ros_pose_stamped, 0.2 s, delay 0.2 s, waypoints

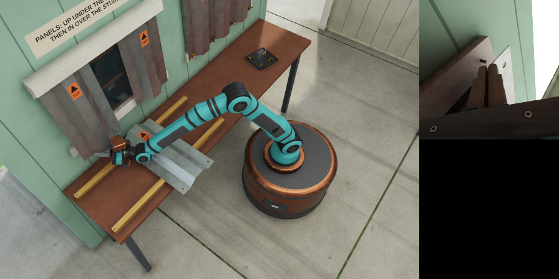R 1097 -164 922, 94 -26 23, 25 97 7, 2. Base. Camera 905 884 2289, -21 -54 -82, -92 40 -3
pose: {position: {x: 1.0972, y: -0.1645, z: 0.9218}, orientation: {x: 0.105, y: 0.613, z: -0.076, w: 0.780}}
gripper: {position: 0.0020}
base: {forward: 0.0000, left: 0.0000, turn_left: 0.000}

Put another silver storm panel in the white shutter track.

pose: {position: {x: 1.1139, y: -0.1950, z: 0.9268}, orientation: {x: 0.077, y: 0.601, z: -0.102, w: 0.789}}
gripper: {position: 0.0000}
base: {forward: 0.0007, left: 0.0003, turn_left: 0.000}
